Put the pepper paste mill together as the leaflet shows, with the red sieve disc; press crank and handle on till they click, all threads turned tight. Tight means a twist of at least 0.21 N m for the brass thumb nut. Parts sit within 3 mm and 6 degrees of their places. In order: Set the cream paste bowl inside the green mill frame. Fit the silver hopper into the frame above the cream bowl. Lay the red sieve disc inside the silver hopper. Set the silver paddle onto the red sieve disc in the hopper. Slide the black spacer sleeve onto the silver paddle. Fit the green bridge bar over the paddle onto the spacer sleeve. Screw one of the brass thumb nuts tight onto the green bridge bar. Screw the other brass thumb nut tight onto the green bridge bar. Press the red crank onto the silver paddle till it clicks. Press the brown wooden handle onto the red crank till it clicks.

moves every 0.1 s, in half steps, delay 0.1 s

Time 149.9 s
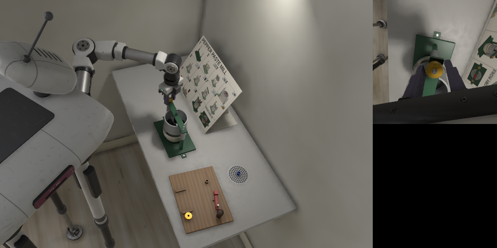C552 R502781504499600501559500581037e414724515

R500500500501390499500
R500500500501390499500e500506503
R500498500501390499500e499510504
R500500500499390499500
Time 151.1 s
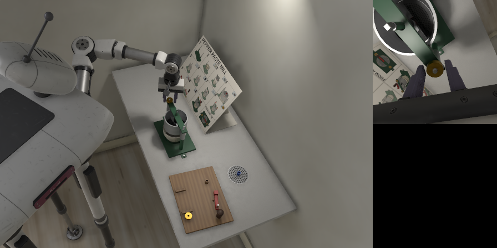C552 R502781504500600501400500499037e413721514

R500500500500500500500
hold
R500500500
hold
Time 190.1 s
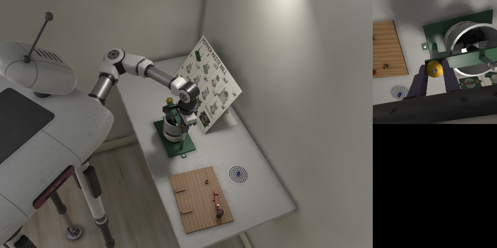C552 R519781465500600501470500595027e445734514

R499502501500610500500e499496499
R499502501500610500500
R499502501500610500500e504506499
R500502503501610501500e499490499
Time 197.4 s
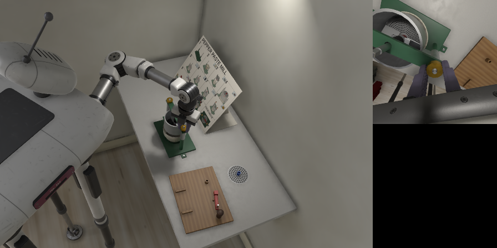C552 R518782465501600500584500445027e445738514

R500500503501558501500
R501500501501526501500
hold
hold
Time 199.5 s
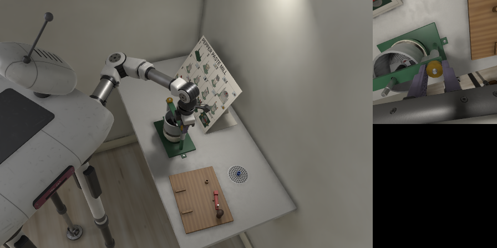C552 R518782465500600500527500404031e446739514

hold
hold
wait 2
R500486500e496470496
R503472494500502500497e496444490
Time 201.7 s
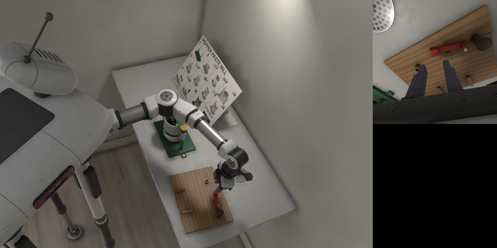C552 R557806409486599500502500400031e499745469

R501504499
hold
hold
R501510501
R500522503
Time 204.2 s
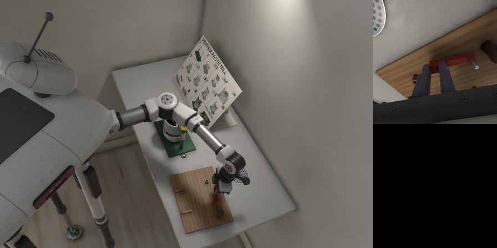C552 R556814410486599500504500400016e499750470

R461422563500492500500
R454420573500488500500
R452422579501488501500
R452422581500488503500
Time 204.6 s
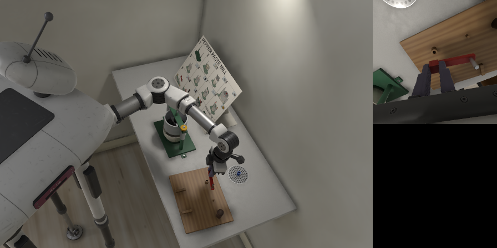C552 R548797424487599499511500401016e490741483

R450424583499488501500
R449426584500488500500
R448430586501488501500
R446436587500488503500
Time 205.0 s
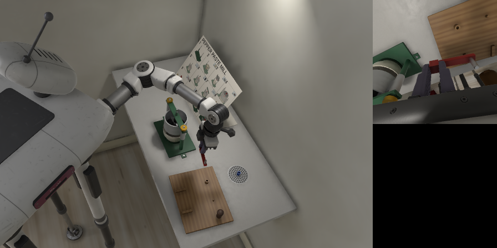C552 R537781442487599498520500402016e476733496

R445442591499488501500
R444446593500488500500
R442450594501488501500
R444454596501488501500e408462526
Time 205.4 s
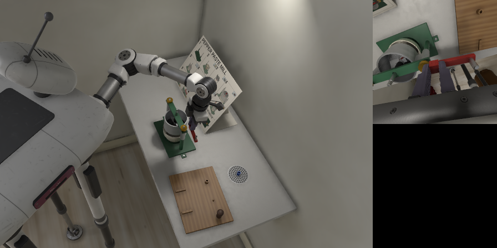C552 R524768462488599496529500404016e458727507

R445462591500490500500e408454517
R449474581500490500500e420474514
R464496560500492500500e446498512
R479514536500494503500
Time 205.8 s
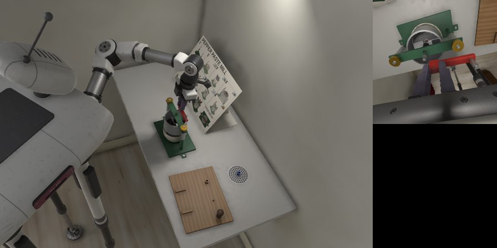C552 R512761481488599495537500407016e438721511

R490516519
R496510507
hold
hold
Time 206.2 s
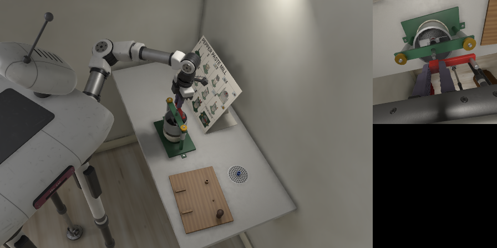C552 R510764484487599495538501408016e434722513

hold
R499512501499498499500
R499522501
R500522503
R500514500
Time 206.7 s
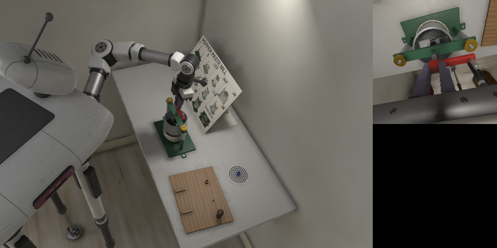C552 R510767485487599494539500408016e434724513

R500506500
hold
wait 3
R500502497
R500504497
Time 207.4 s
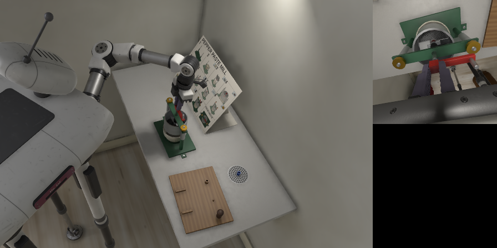C552 R510768485487599494539500408016e433725514

R499508499
R500510500
R500512500
R500512500
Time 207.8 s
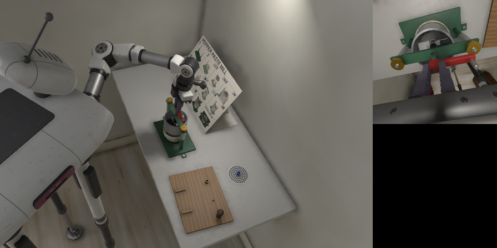C552 R510770484487599494539500408016e433725514

R500512500
R500510500
R500512500
R500516500
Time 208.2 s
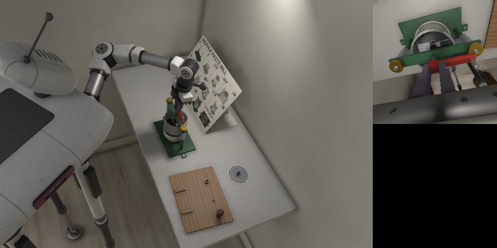C552 R510772484487599495539500408016e433726514

hold
hold
R500508500
R500500500
R500496500
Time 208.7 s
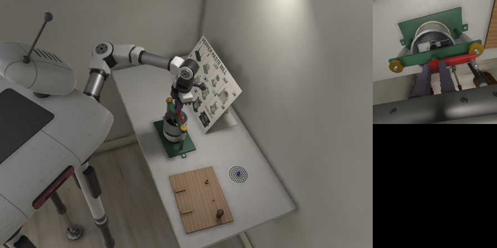C552 R510772484487599495539500408016e433727514

R500494500
hold
R500496500
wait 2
R500498500
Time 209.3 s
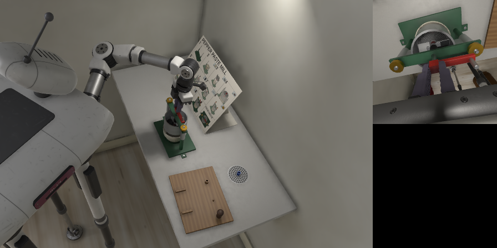C552 R510772484487599494539500408016e433726514

R500502500500500500515
hold
hold
hold
hold
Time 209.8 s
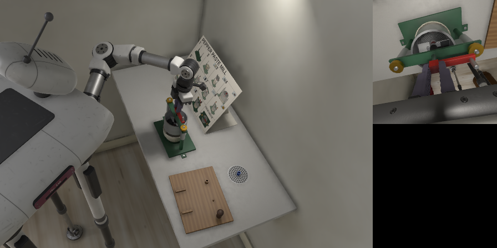C552 R510772484487599494539500408020e433727514

hold
hold
hold
R499486499
R503470491
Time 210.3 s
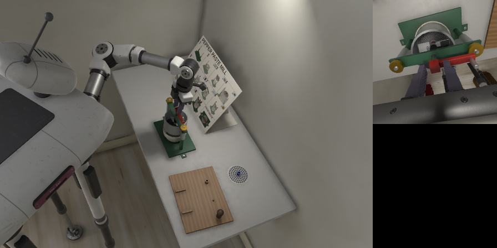C552 R510772484487599494539500408031e433727514

R518460464501500499500
R533458432501500496504
R544470406
R552482392501500496506e577470463
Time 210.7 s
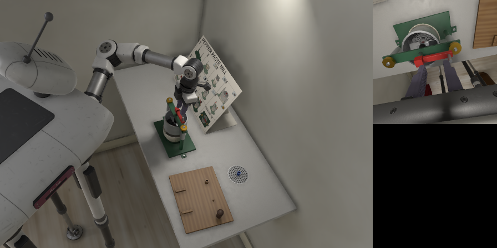C552 R515763474489599495539500408031e439722512

R555490386e583472458
R555496386501500496500e584480453
R553506387501500496500e585488449
R553518387501500496503e584494445
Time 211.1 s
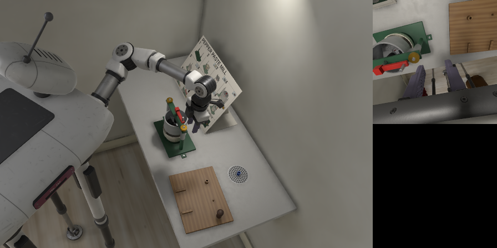C552 R527762450491600497539500408037e457716503

R553530390501500496500
R552540392501500496500
R551550396500500494500e580528441
R548560402500500494500e580552444
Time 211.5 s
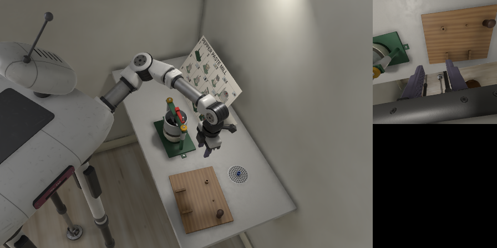C552 R539769426494600498539501408040e475717489

R548568404501502496500e574552438
R547574406501500496503e564544434
R545574407500500494500
R545574410501500493500
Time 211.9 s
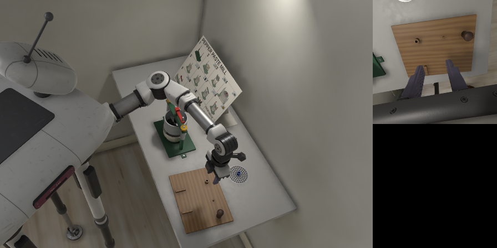C552 R549784404497600499539500408040e492726475

R542574416
R537570424501500496500
R527556446
R519542469
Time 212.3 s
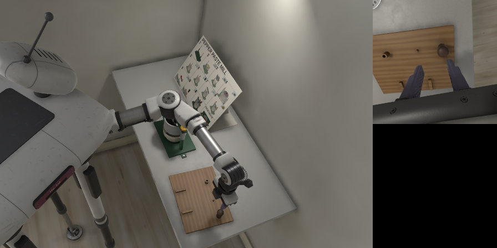C552 R558799387499600500539501408043e502735458

R511526486500500497500
R504514496
R501504499
hold
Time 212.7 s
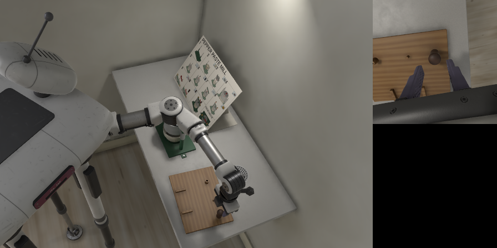C552 R560804384501600501539500408043e504738454

hold
hold
R501510501
R501524501
R501540501500500503500
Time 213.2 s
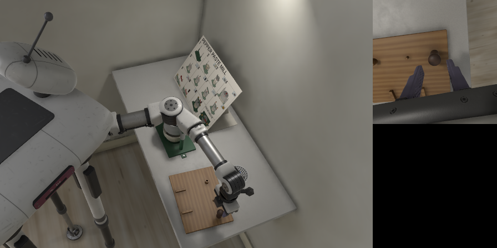C552 R560805384501600500539500408043e504739454

R501550501
R501544501
R500532500
R499518499
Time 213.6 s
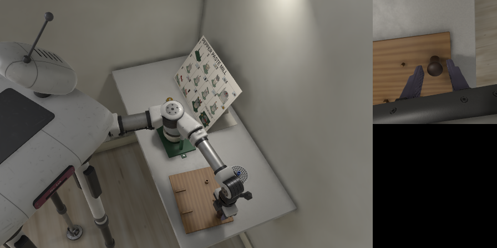C552 R560814384500600500539500408043e505743453

R500508500
R500504500
hold
R500500500
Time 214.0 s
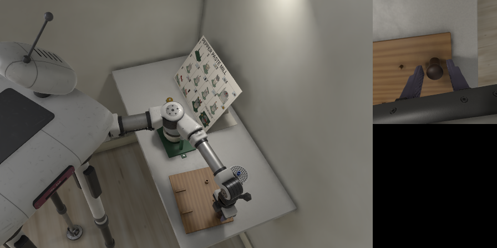C552 R560816384500600500539500408043e505745453

R500498500500500500460
R500498500500500500460
R500500500500500500460
hold
R500500500500500500460
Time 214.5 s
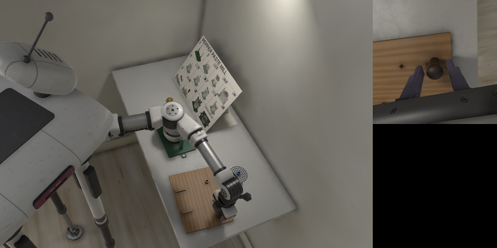C552 R560816384500600500539500408041e505745453

R500500500
hold
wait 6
R497486503
R495468511
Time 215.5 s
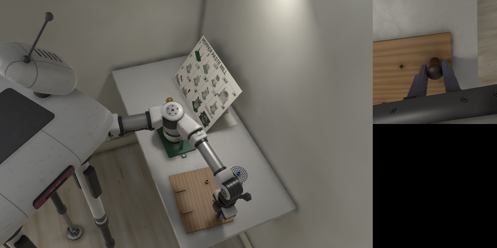C552 R560816384500600500539500408026e505745453

R485448536
R473436563
R462430583
R456432594
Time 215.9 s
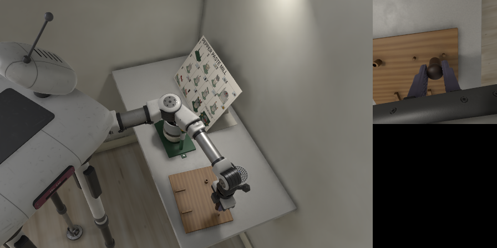C552 R557806391500600500539500408026e502739461

R455432598
R455432598
R455432598
R455432598
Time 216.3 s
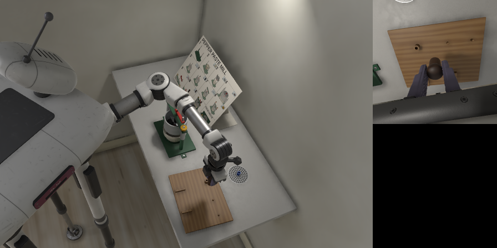C552 R547791412500600500539500408026e489730480

R454432600
R454432600499500501500
R455432598
R455432598
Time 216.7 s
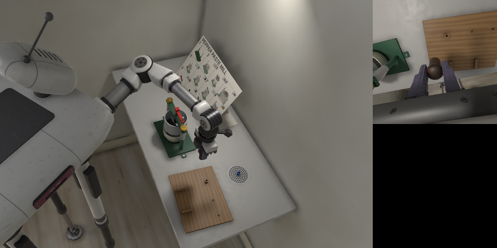C552 R537776433500600500539500408026e472723495

R455432598
R455432598
R456438594
R460448587e430484521
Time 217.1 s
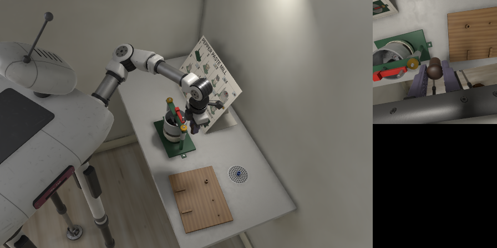C552 R526761455500600500539500408026e454719505

R471476567
R479504544
R489516523
R496512510
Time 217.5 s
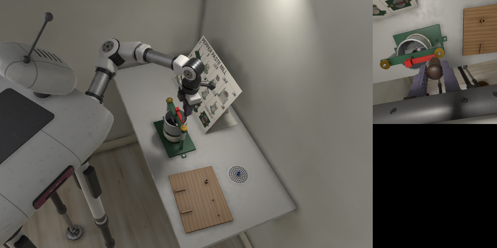C552 R519756469500600500539500408026e442718509

hold
hold
hold
R494510497501500501500
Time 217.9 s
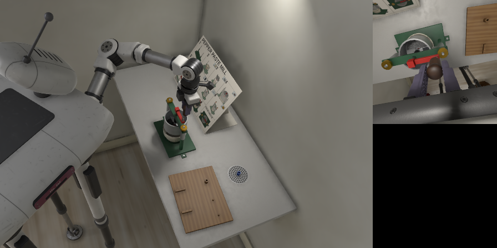C552 R519757471500600500539500408026e441719510

R490518493
R491518494500500503500
R496512499
R499508499
